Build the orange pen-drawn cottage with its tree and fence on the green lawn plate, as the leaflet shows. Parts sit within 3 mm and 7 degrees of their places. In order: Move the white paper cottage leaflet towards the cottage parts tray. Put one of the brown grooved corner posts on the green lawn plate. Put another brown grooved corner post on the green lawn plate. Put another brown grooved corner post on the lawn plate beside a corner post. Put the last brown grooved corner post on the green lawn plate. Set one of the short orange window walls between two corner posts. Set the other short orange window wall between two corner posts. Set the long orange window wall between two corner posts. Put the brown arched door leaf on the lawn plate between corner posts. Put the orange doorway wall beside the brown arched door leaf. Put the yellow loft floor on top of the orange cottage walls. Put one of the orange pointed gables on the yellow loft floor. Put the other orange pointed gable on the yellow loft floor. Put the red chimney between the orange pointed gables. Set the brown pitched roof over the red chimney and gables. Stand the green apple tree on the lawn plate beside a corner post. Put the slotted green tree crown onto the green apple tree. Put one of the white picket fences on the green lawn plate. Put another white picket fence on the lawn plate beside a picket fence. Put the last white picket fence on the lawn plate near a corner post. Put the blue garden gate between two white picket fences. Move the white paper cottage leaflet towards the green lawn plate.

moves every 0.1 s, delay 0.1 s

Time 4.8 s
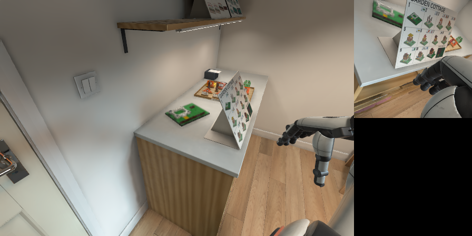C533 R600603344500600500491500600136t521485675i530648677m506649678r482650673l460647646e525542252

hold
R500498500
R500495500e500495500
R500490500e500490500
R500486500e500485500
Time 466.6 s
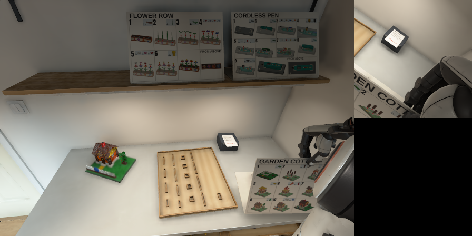C533 R632626364500599486497514599000t522556676i534574678m509574678r486560579l469560572e558544277

hold
hold
hold
R497495500
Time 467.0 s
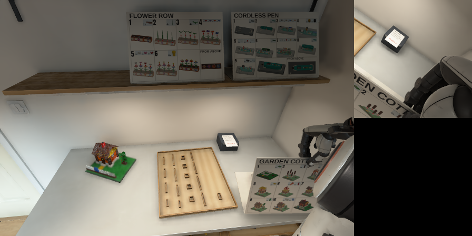C533 R632626364500599486497514599000t522556676i534574678m509574678r486560579l469560572e558544277

R494492501
R485490503
R475491505
R467493507
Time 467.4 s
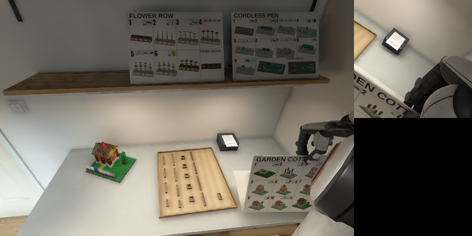C533 R628624365500599486497514599000t522556676i534574678m509574678r486560579l469560572e556543276

R462495509500499500500
R460497509
R460498509
R461498509
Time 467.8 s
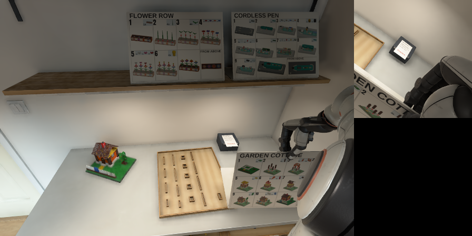C533 R610623369501599486496514599000t522556676i534574678m509574678r486560579l469560572e547541270

R461498509
R460498509
R460498509
R462498509501499501500
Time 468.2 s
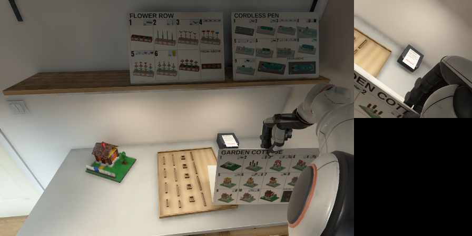C533 R595622373501599485496515599000t522556676i534574678m509574678r486560579l469560572e542540267

R461499509
R462498509
R460498509
R461498509
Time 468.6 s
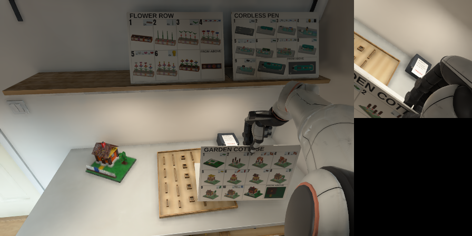C533 R578622377501599486495514599000t522556676i534574678m509574678r486560579l469560572e539540262

R461499508
R462498507500499500500
R461498507
R461498506501499501500
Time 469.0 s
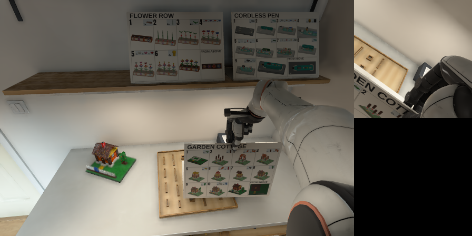C533 R558622381502599485495515599000t522556676i534574678m509574678r486560579l469560572e538540259

R461498505
R460498504
R460499502
R461499500
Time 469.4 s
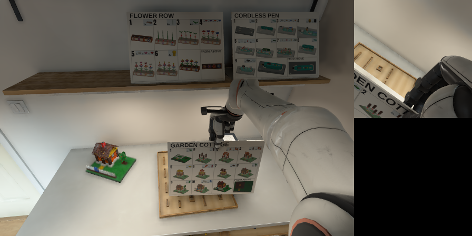C533 R541622383501599486494514599000t522556676i534574678m509574678r486560579l469560572e539540258

R460498499500499501500
R461498498
R461498498
R461498496
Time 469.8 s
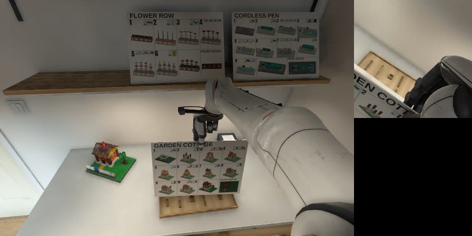C533 R523622383502599486494514599000t522556676i534574678m509574678r486560579l469560572e540540258

R460498495500499501500
R460498493
R462499492
R462499490
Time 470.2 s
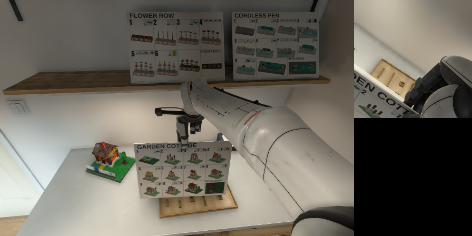C533 R508622381502599486493514599000t522556676i534574678m509574678r486560579l469560572e540540258

R462498489500499501500
R462498489
R463498488
R463499486
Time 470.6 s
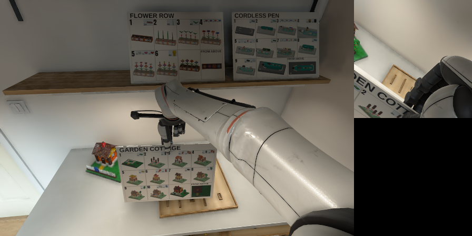C533 R489622376502599486492514599000t522556676i534574678m509574678r486560579l469560572e540540260

R463499484
R464498484500499501500
R464498484
R464498483
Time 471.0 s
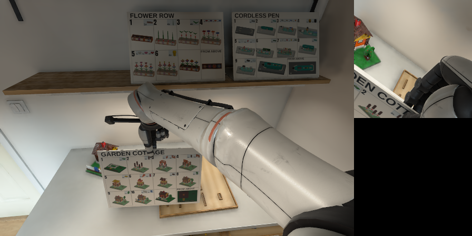C533 R472622369502599487491514599000t522556676i534574678m509574678r486560579l469560572e539540262

R465499484
R465499483499499501500
R465498483
R466498484
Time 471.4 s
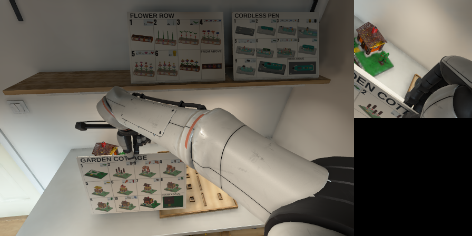C533 R458622363502599486491514599000t522556676i534574678m509574678r486560579l469560572e537540265

R465498483
R465499483
R465498483
R465498483499499501500
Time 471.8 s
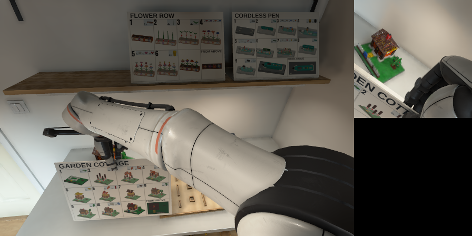C533 R443622355502599486491514599000t522556676i534574678m509574678r486560579l469560572e532541268

R466498483
R466499484
R466501484
R470505485
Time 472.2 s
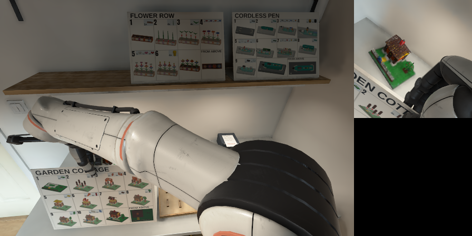C533 R427622348502599486490514599000t522556676i534574678m509574678r486560579l469560572e524542272

R476508488500499501500
R487508493t501527489i497488495m498486492r499501500
R495507497
R500504499
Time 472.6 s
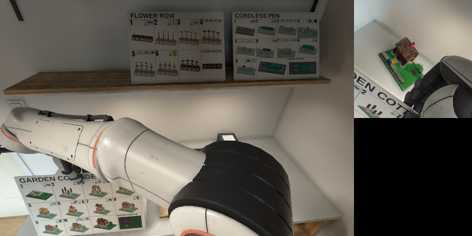C533 R417626344502599486489514598000t521556676i534574678m509574678r485560580l469560572e517544274

hold
hold
hold
hold
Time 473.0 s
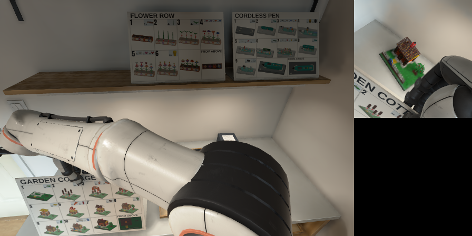C533 R417627344502599486489514598000t521556676i534574678m509574678r485560580l469560572e517544274

hold
R502498500
R503498500
hold
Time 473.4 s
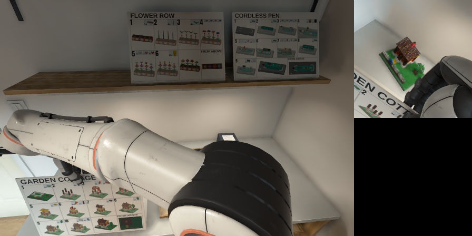C533 R418627344501599486489514598000t521556676i534574678m509574678r485560580l469560572e517544274

hold
hold
R501501500
R501504500
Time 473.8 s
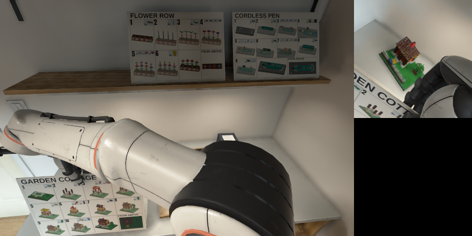C533 R418627344501599486489514598000t521556676i534574678m509573678r485560580l469560572e517544274

R501506499
R501506499
R501506499
R502506500
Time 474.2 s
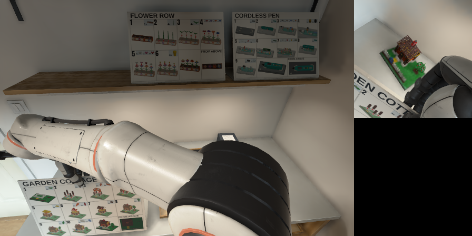C533 R418630344502599486489514598000t521556676i534574678m509573678r485560580l469560572e517544274

R501504501
R501503503499500500500
R500502507497500500500
R500502511496500500500
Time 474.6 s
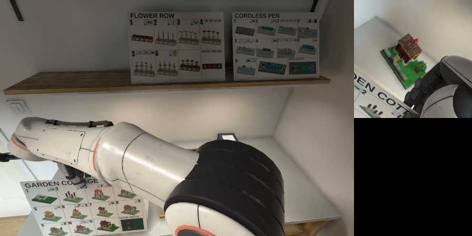C533 R418632345502599485489515598000t521556676i534574678m509573678r485560580l469560572e516544275

R500503516494500500500
R499503519493500500500
R499504522492500499500
R499505523491500499500
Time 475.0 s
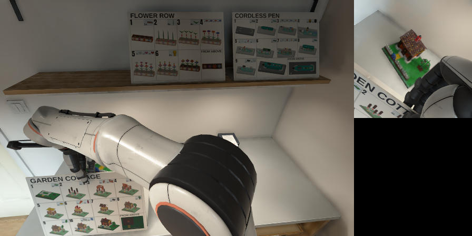C533 R417634352503597475489525596000t521556676i534574678m509573678r485560580l469560572e511547280

R499507523491501500500
R499508523491501500500
R499507519492500500500
R500506516494500500500
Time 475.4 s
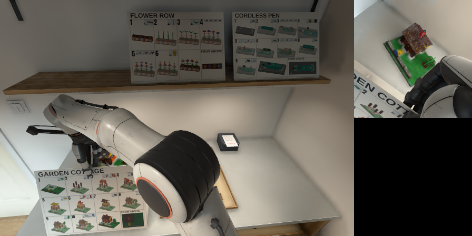C533 R416638362504592461490540591000t521555676i534574678m509573678r485560580l469560572e502555293

R500505513495500500500
R500505511495500500500
R500504508496500500500
R501503505
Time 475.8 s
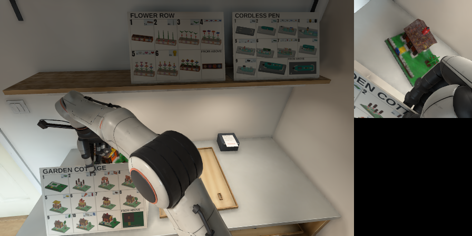C533 R415641367505589454490546588000t521556676i534574678m509573678r485560580l469560572e498560299

hold
R501499499500500500500
R501499499
hold
R501500499t501521492i497491496m499490495
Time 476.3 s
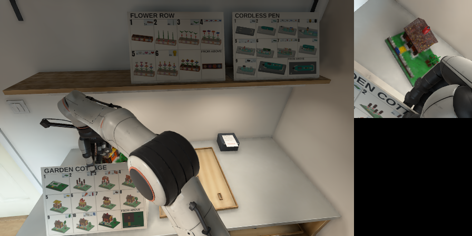C533 R415641368505588453490547588000t521555676i534574678m509573678r485560580l469560572e498560300

Rt500507498i499497499m500496499
Rt500499500i500501500m500501500
Rt500499500i501501500m500501500
Rt500499500i500502500m500502500
Rt500498500i500502500m500502500
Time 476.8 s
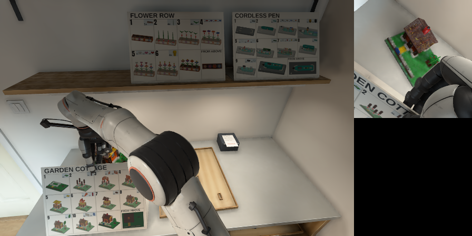C533 R415642368505588453490547588002t521553676i534576678m509576678r485560580l469560572e498560300

Rt500495499i500508500m500507499r500499502l500499502
Rt500488500i500512500m500513500r500498506l500500504
Rt500484500i500516500m500517500r500498505l500498505
Rt500485500i500515500m500516500r500498509l501497508
Rt500492500m500510500
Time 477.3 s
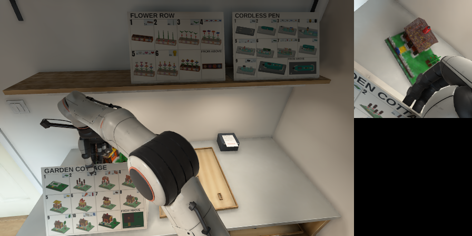C533 R415642368505588453490547588031t521539676i534591678m509591678r485558585l468558577e498560300

Rr500499506l501499505
hold
Rr500500502l501500502
R502498499
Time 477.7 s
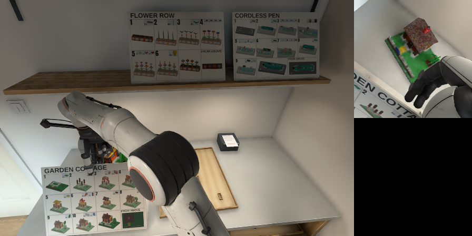C533 R415642368505588453490547588043t521534676i534598678m509598678r486557592l469556583e498560300

R501496500r500500501
R501492502
R501487506
R500483508
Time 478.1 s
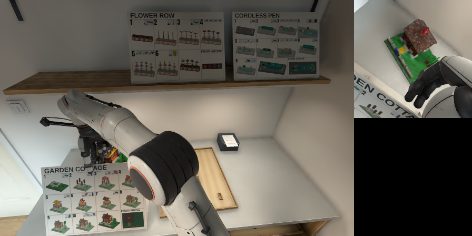C533 R415639369505588453490547588043t521534676i534598678m509598678r486557594l470556584e498561300

R500481509
R500480508
R501486506
R501491503
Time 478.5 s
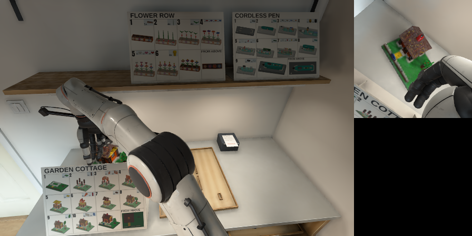C533 R415631373505588454491547588043t521534676i534598678m509598678r486557594l470556584e496564303

R501495501
hold
hold
hold
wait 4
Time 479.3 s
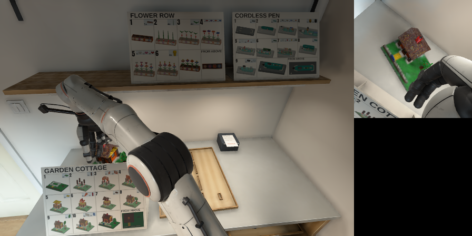C533 R415630373505588453490547588043t521534676i534598678m509598678r486557594l470556584e496564304

R501495498t500494500i500507500m500507500
R502490497t500490500i500511500m500511500
R502484492
R502481486
R503483475
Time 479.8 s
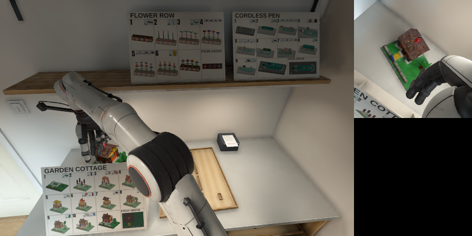C533 R415626371504588453490547588063t521525676i534609678m509609678r486557594l470556584e497562302

R505489465
R505496456
R505501452
R505504453
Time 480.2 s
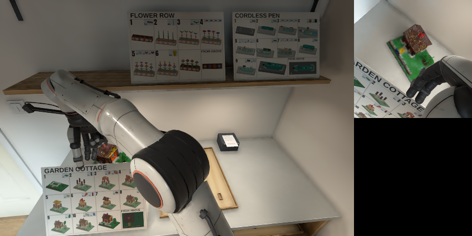C533 R416623355504588454490547588064t521524676i534609678m509609678r486557594l470556584e504552290

R505504456
R504503463
R504502471
R503502481
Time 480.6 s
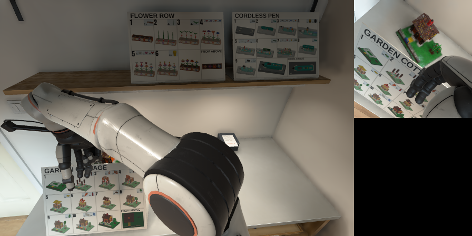C533 R418625338504589454490546588064t521524676i534609678m509609678r486557594l470556584e511547281

R502501489
R501499495
hold
hold
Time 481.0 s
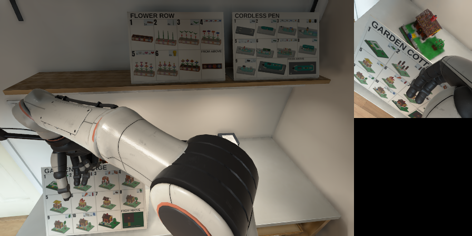C533 R418625333505589454490546588064t521524676i534609678m509609678r486557594l470556584e512546280

hold
hold
hold
hold
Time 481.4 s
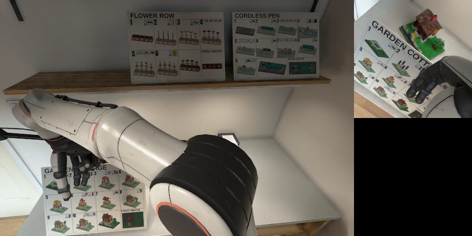C533 R418625333505588454490547588064t521524676i534609678m509609678r486557594l470556584e511547280

hold
hold
hold
hold
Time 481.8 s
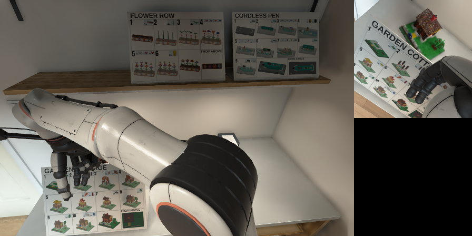C533 R418625333505588453490547588064t521524676i534609678m509609678r486557594l470556584e511547280

hold
hold
hold
hold
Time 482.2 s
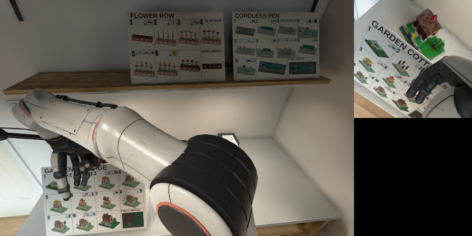C533 R418625333505588453490547588064t521524676i534609678m509609678r486557594l470556584e511547280

done
